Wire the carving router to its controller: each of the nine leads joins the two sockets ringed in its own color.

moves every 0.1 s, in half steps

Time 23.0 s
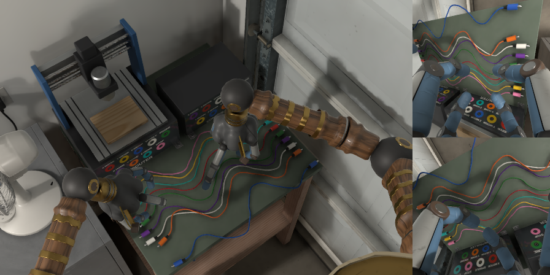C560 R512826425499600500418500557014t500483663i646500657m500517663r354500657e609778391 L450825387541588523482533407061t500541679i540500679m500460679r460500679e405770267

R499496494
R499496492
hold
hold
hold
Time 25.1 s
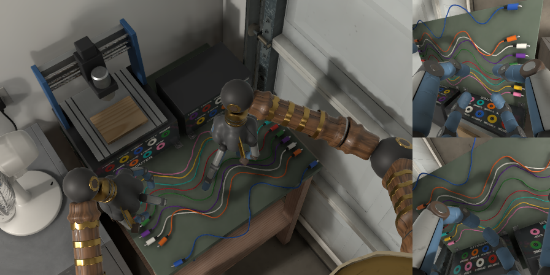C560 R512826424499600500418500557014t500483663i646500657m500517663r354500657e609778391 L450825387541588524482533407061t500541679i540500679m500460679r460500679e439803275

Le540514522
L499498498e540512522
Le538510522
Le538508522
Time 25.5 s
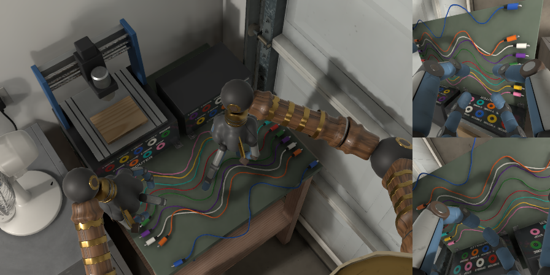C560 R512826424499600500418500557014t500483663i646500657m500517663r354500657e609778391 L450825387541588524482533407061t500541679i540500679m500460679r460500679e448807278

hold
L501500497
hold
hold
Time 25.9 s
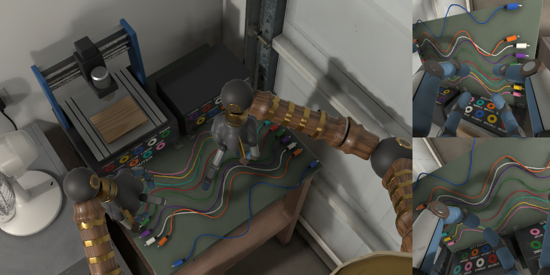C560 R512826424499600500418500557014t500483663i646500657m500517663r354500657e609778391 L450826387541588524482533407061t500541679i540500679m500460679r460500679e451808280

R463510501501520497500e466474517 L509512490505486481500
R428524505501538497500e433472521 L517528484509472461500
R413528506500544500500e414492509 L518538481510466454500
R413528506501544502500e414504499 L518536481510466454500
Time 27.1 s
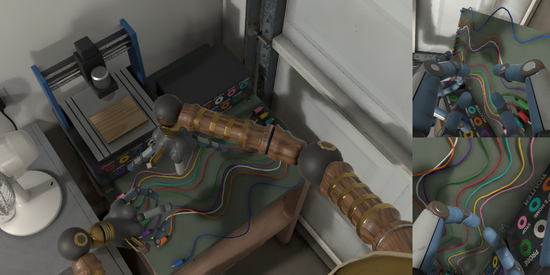C560 R468850430502600499481502598014t500483663i646500657m500517663r354500657e564776387 L458836383565556552536537415061t500541679i540500679m500460679r460500679e466824260

R474534501503512503500
hold
hold
hold
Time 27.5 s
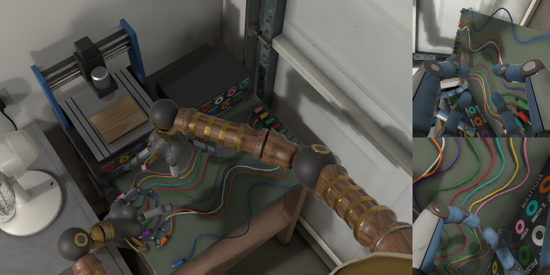C560 R465853430500600500485500599014t500483663i646500657m500517663r354500657e560777386 L458836382565556552536537415061t500541679i540500679m500460679r460500679e466824260

hold
hold
hold
L498498496
hold
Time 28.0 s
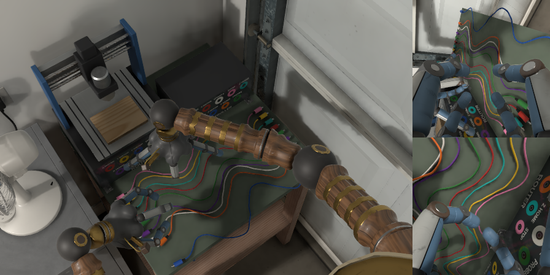C560 R465853430500600500485500599014t500483663i646500657m500517663r354500657e560777386 L458836382565556552536537415061t500541679i540500679m500460679r460500679e466824260

hold
hold
R499526498500498500500
R498552501500494500500
R498562501500494500500
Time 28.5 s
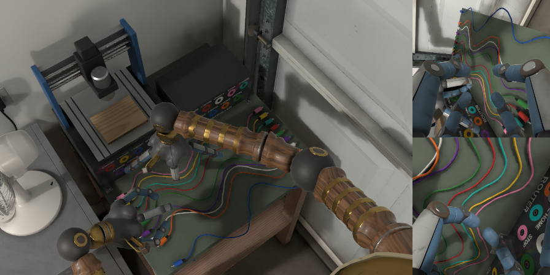C560 R465859430501600500483500598014t500483663i646500657m500517663r354500657e558778384 L458836382565556552536537415061t500541679i540500679m500460679r460500679e466824260

R498556501500494500500
R500550500
R502542499
R501530497503498501500
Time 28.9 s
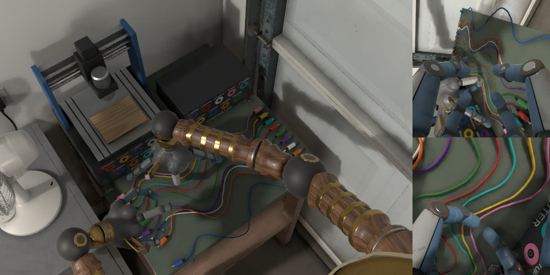C560 R465871431501600499480501598014t500483663i646500657m500517663r354500657e554780381 L457836382565556552536537415061t500541679i540500679m500460679r460500679e466824260

R503518497t500497500m500503500
R502506495t500491500m500508500
R504502494t500490500
R503500492t500491501
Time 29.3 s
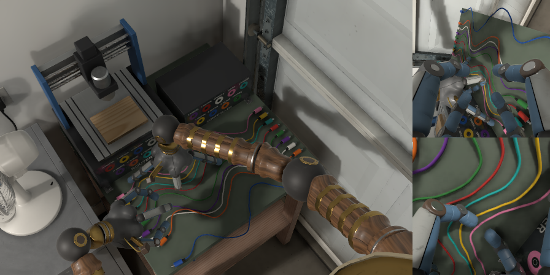C560 R465874430501600500479500598026t500477661i646500657m500523662r354500657e554782380 L458836382565556552536537415061t500541679i540500679m500460679r460500679e466824260

R504500489t500493502
R504498489
R503498492
Rt500498502
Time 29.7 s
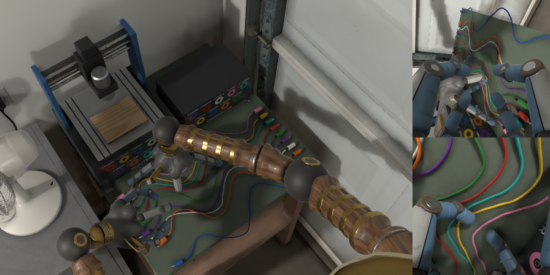C560 R465873429501600500479500598033t500472662i646500657m500525663r354500657e555783380 L458836382565556552536537415061t500541679i540500679m500460679r460500679e466824260

R502498495t500499502
R503490497t500499503
R503482497t500500502m500498500
R502484499t500507500m500495500
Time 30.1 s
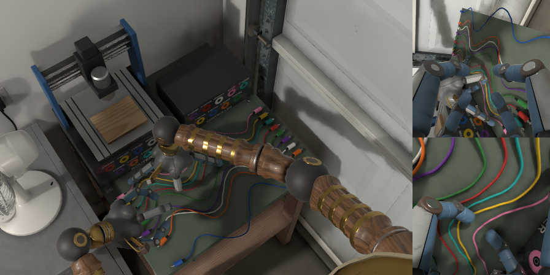C560 R465872429501600500479500598033t500472664i646500657m500525663r354500657e556783380 L457836382565556552536537415061t500541679i540500679m500460679r460500679e466824260

R501490502t500507499
R499496503t500506499m500495500
Rt500506499m500495500
R501500502t500502498i499500501m500497498r501500501
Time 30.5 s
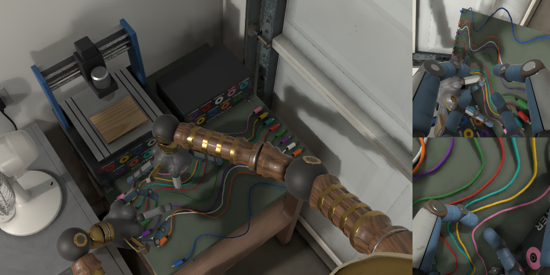C560 R465871429501600500479500598019t500480663i646500657m500519663r354500657e556782380 L458836382565556552536537415061t500541679i540500679m500460679r460500679e466824260

R502502504t500502500i499500500m500498500r501500500
R503510501t500501499m500497498
R501516497t500504498i498500502m500494497r502500502
R501510497t500501500i504500497m500499500r496500497
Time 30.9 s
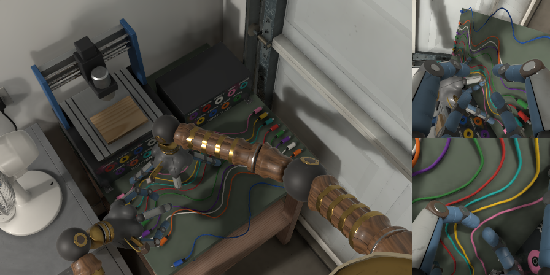C560 R465873430501600500479500598012t500483661i641500662m500515661r359500662e554782380 L458836382565556552536537415061t500541679i540500679m500460679r460500679e466824260

Rt500502499i502500498m500497498r497500498
Rt500499502i504500496m500503503r496500496
R503500497t500501501m500500502
Rt500503501m500498502
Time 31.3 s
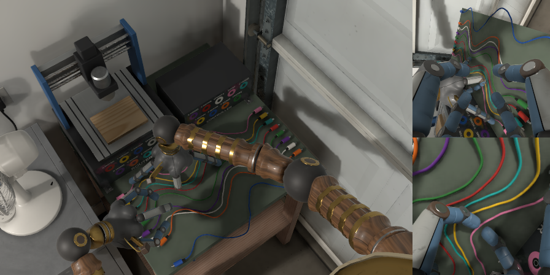C560 R465874430500600500479500598011t500484662i642500661m500515662r355500658e555782380 L458836382565556552536537415061t500541679i540500679m500460679r460500679e466824260

Rt500504501m500496501
Rt500504500m500495500
Rt500505500m500495500
Rt500505500m500495500
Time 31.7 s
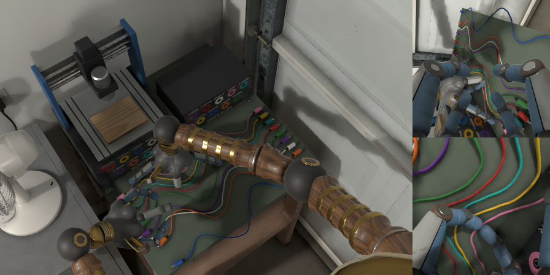C560 R465874430500600500479500598002t500489663i643500661m500510663r354500657e555782380 L458836382565556552536537415061t500541679i540500679m500460679r460500679e466824260

Rt500505500m500494501
Rt500505500m500494501
Rt500501499m500498499
Rt500505496i502500498m500493495r502500502
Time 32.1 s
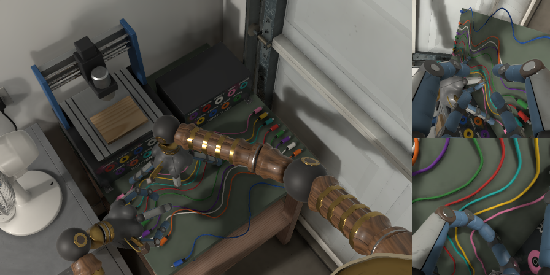C560 R465873430500600500479500598000t500491665i643500661m500507665r354500657e555782380 L458836382565556552536537415061t500541679i540500679m500460679r460500679e466824260

Rt500508493i498500501m500488491r507500506
Rt500510492i494500505m500485489r508500506
R505490498498500501500i492500506r508500506e498490505
R515470500498502501500i491500507r508500506e515490513
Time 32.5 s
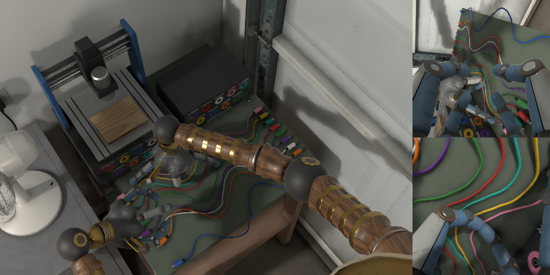C560 R465873430500600499479500598000t500492664i637500665m500506665r362500664e556782380 L457836382565556552536537415061t500541679i540500679m500460679r460500679e466824260

R528446503499504503500i493500505r508500505e539496518
R536432502497504508500r508500505e559504520
R545424504493506514500r508500505e574508520
R553420505491508519500i501500499r508500505e583512516
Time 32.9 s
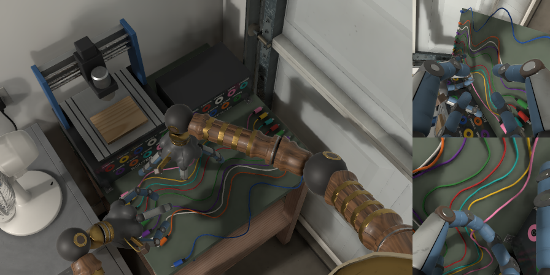C560 R472859431493600498483501598000t500492664i627500672m500506665r372500670e570784385 L458836382565556552536537415061t500541679i540500679m500460679r460500679e466824260

R558416507492510521500r508500505
R560414508490510522500r509500504
R560414506490510522500r508500504
R557416505490512522500e568512496
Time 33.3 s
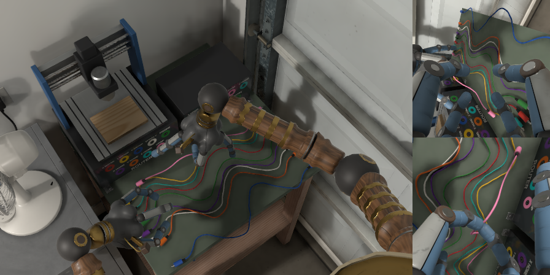C560 R484841432476597493490504599000t500492664i624500674m500506665r382500676e590789385 L458836382565556552536537415061t500541679i540500679m500460679r460500679e466824260

R550424504489510520500e557508497
R544432505490508517500e542506497
R531446502491508515500e528506494
R518458501495506513500e518502496
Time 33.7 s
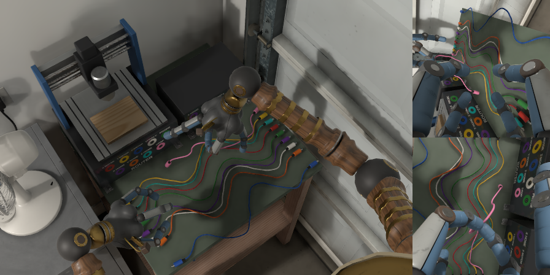C560 R493827433462592490496510599000t500492664i624500674m500506665r385500677e602791383 L458836382565556552536537415061t500541679i540500679m500460679r460500679e466824260

R508466499496504511500
R503472497495504509500
R501474497497504508500
R501476497497504508500
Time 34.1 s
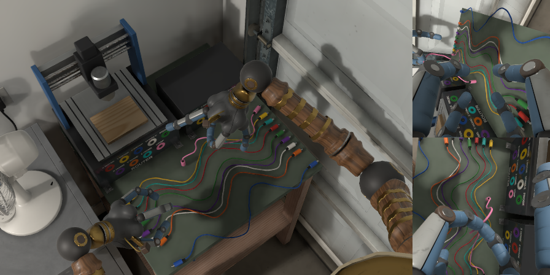C560 R494820434455589489499512599000t500492664i624500674m500506665r385500677e604792382 L458836382565556552536537415061t500541679i540500679m500460679r460500679e466824260

R501476497497504508500
R501474497497504508500
R501470497497504508500 L505500515502498504500
R500464496497502508500 L515502550505496511500
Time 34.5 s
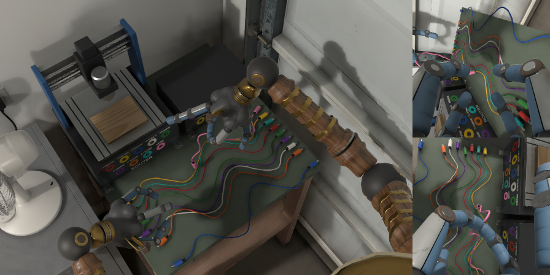C560 R494815433450586488501515599000t500492664i624500674m500506665r385500677e605793381 L458836384564556552536538415061t500541679i540500679m500460679r460500679e466824261

R499454498 L522502575507494516500
R499446498499500503500e498476521 L523502582508492518500
R500456496e499478518 L523502582507492516500
R500476496 L522500580507492516500
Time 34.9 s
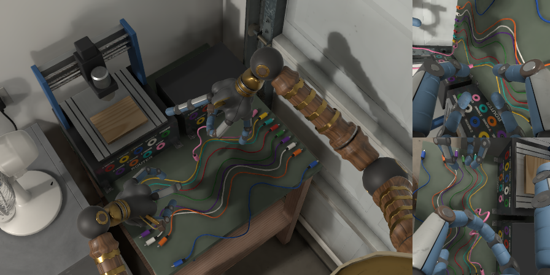C560 R494805434447584487501516599000t500492664i624500674m500506665r385500677e606790384 L463838402555561558535546418061t500541679i540500679m500460679r460500679e466821269

R498492496 L522500580508492518500
L523502582508492518500
L517500563506494515500
L508498527
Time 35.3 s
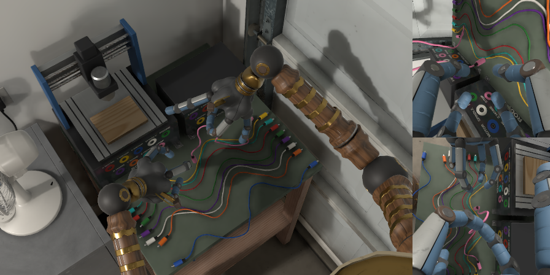C560 R494804434447584487501516599000t500492664i624500674m500506665r385500677e605789384 L467839419545564562532554422061t500541679i540500679m500460679r460500679e466816277

hold
hold
hold
hold
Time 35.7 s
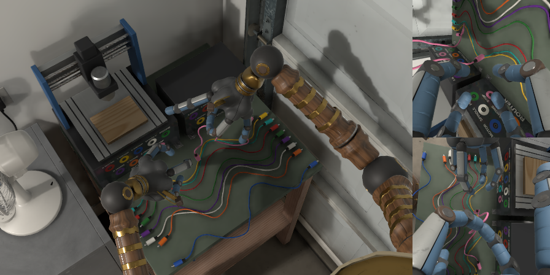C560 R494804433447584487501516599000t500492664i624500674m500506665r385500677e605789384 L467838419544564563532554422061t500541679i540500679m500460679r460500679e467816277

hold
hold
hold
hold
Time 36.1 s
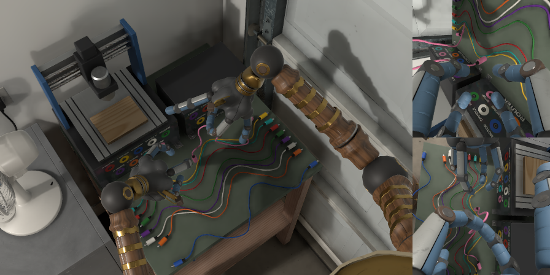C560 R494804434447584487501516599000t500492664i624500674m500506665r385500677e605789384 L467839420544564563532554423061t500541679i540500679m500460679r460500679e467816277

hold
hold
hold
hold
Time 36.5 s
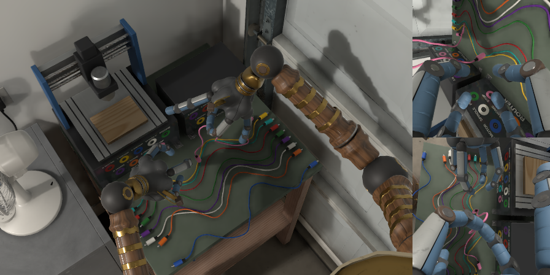C560 R494804434447584487501516599000t500492664i624500674m500506665r385500677e605789384 L467838419544564563532555423061t500541679i540500679m500460679r460500679e467816277

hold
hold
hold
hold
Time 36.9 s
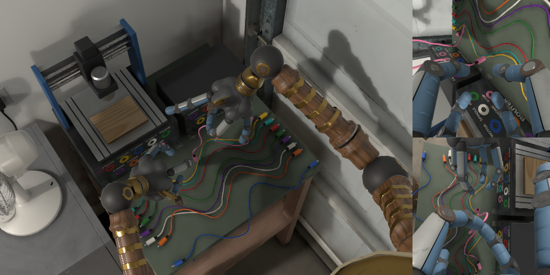C560 R494804434447584487501516599000t500492664i624500674m500506665r385500677e605789384 L467838419544564563532555423061t500541679i540500679m500460679r460500679e467816277

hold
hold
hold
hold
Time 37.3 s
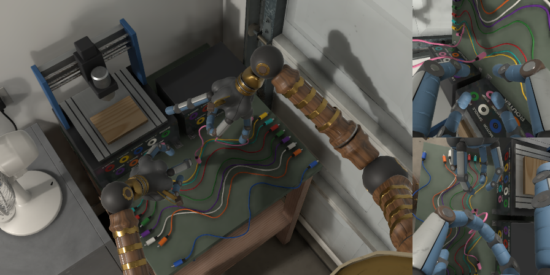C560 R494804434447584487501516599000t500492664i624500674m500506665r385500677e605789384 L467838419544564563532555423061t500541679i540500679m500460679r460500679e467816277

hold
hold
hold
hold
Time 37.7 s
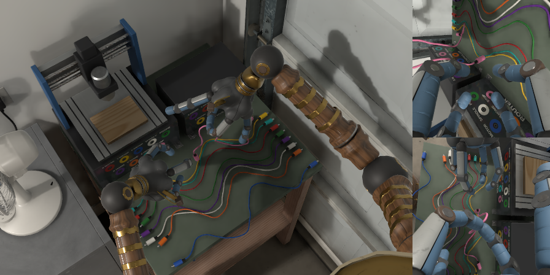C560 R494804434447584487501516599000t500492664i624500674m500506665r385500677e605789384 L467838419544564563532555423061t500541679i540500679m500460679r460500679e467816277

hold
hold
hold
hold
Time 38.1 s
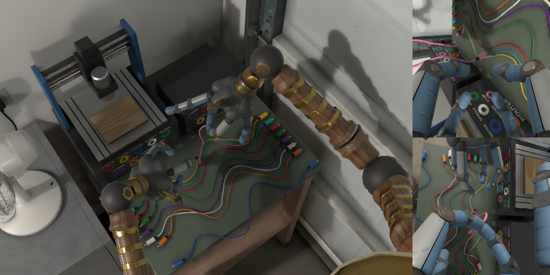C560 R494804434447584487501516599000t500492664i624500674m500506665r385500677e605789384 L467838419544564563532555423061t500541679i540500679m500460679r460500679e467816277

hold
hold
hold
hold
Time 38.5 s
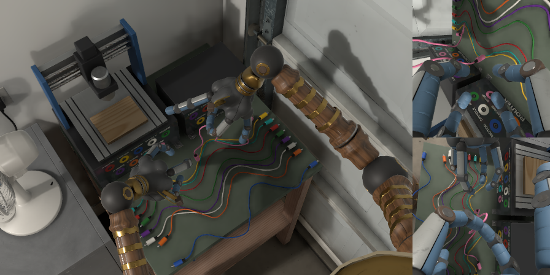C560 R494804434447584487501516599000t500492664i624500674m500506665r385500677e605789384 L467838419544564563532555423061t500541679i540500679m500460679r460500679e467816277

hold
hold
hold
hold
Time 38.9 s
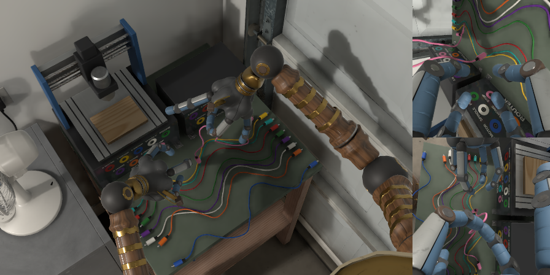C560 R494804434447584487501516599000t500492664i624500674m500506665r385500677e605789384 L467838419544564563532555423061t500541679i540500679m500460679r460500679e467816277

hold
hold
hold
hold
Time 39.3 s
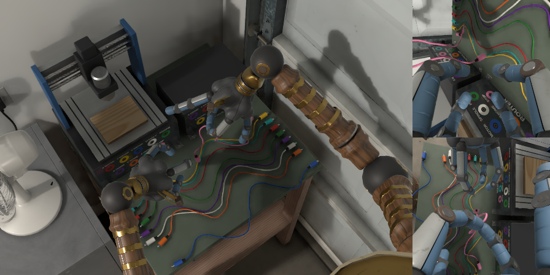C560 R494804434447584487501516599000t500492664i624500674m500506665r385500677e605789384 L467838419544564563532555423061t500541679i540500679m500460679r460500679e467816277

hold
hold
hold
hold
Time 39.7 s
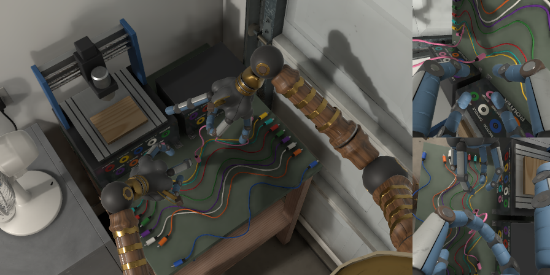C560 R494804434447584487501516599000t500492664i624500674m500506665r385500677e605789384 L467838419544564563532555423061t500541679i540500679m500460679r460500679e467816277

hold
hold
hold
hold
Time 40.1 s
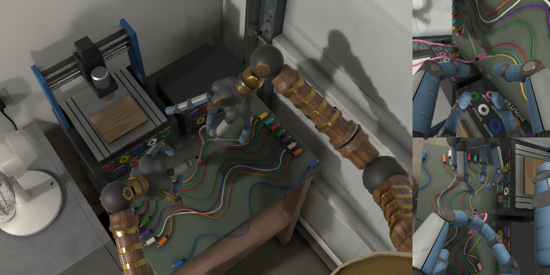C560 R494804434447584487501516599000t500492664i624500674m500506665r385500677e605789384 L467838419544564563532555423061t500541679i540500679m500460679r460500679e467816277

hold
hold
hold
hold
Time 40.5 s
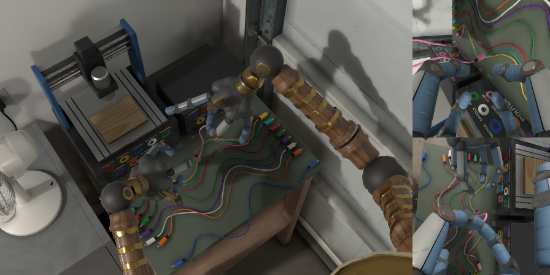C560 R494804434447584487501516599000t500492664i624500674m500506665r385500677e605789384 L467838419544564563532555423061t500541679i540500679m500460679r460500679e467816277

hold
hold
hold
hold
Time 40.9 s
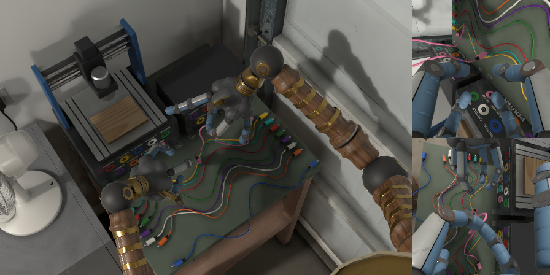C560 R494804434447584487501516599000t500492664i624500674m500506665r385500677e605789384 L467838419544564563532555423061t500541679i540500679m500460679r460500679e467816277

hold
L520512511491508500500
L540526526482516499500
L545530533479518498500
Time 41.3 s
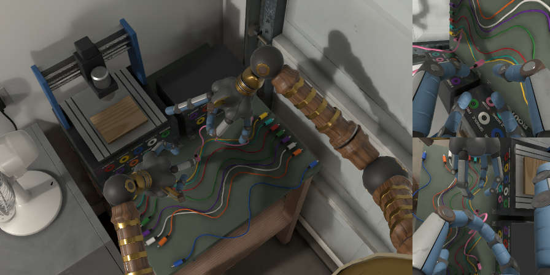C560 R494804433447584487501516599000t500492664i624500674m500506665r385500677e605789384 L472842422548568556527549417061t500541679i540500679m500460679r460500679e465812283

L539528529482516499500
L531524526487512499500
L524524524491508500500t500497500i497500500m500503500r503500500
L517524523494504501500t500491500i492500500m500508500r508500500
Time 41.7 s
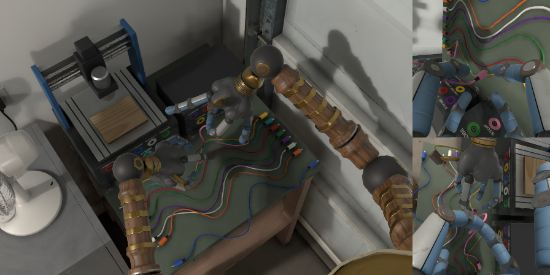C560 R494804434447584487501516599000t500492664i624500674m500506665r385500677e605789384 L479849429553573543519539410060t500540679i540500679m500460679r460500679e465802296

L512522523496504500500t500487500i488500500m500512500r512500500
L510522524t500487500i488500500m500512500r512500500
L507520521498502501500t500487500i487500500m500513500r513500500
L505512511t500489500i487500500m500513500r513500500
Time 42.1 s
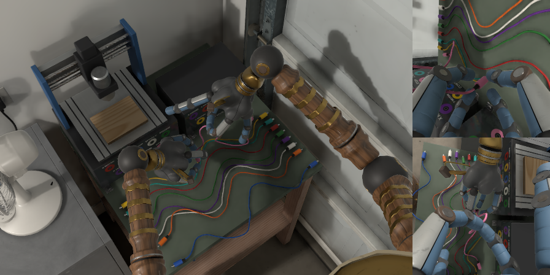C560 R494804434447584487501516599000t500492664i624500674m500506665r385500677e605789384 L482854434555574540517537409031t500524679i526500679m500474679r474500679e466795304

Lt500494499i494500499m500506499r506500499
Lt500496499i494500499m500506499r506500499
Lt500495497i493500496m500507496r507500496
Lt500489494i484500491m500516491r516500491
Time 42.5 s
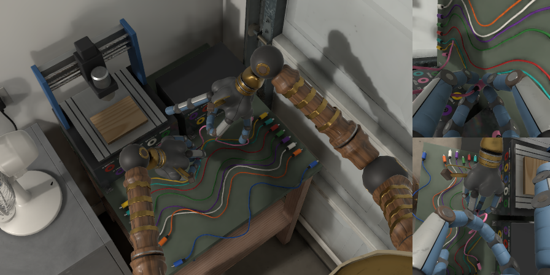C560 R494804433447584487501516599000t500492664i624500674m500506665r385500677e605789384 L482854435555574540517537409014t500516678i518500678m499482679r483500678e466794304

Lt500483490i476500484m501525484r523500485
Lt500487493i481499489m501519489r518500490
Lr517500490
hold
